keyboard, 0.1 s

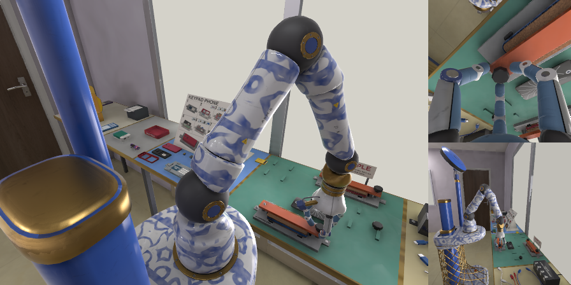R 315 568 476, -1 100 0, 28 0 96, 38, tips 0 -27 146, 24 13 146, -23 14 146. Base. Camera 623, -1 48 88, 100 3 0

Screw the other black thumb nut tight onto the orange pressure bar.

> r6
